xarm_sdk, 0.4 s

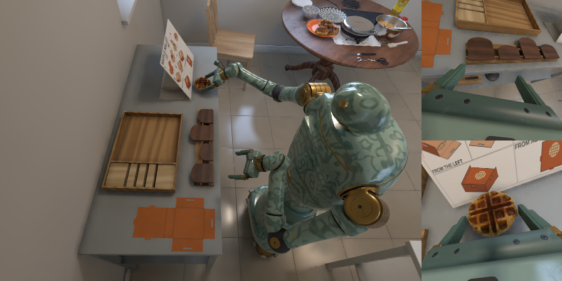R 491 -671 43, 78 -17 -60, -22 -98 -1, 110. L 405 -54 123, 69 -33 -64, -39 -92 6, 110. Base. Camera 591 413 1049, -8 -54 -84, -100 8 4
right.set_servo_cartesian([491.0, -670.5, 42.6, -179.2, -53.2, -13.1])
right.set_gripper_position(850)
left.set_servo_cartesian([405.4, -53.7, 122.9, 174.9, -49.6, -18.8])
left.set_gripper_position(850)
base.move(0.0, 0.0, 0.0)

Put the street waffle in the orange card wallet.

right.set_servo_cartesian([506.7, -673.5, 43.0, -179.1, -53.1, -13.2])
left.set_servo_cartesian([405.4, -54.0, 123.0, 174.9, -49.6, -18.8])
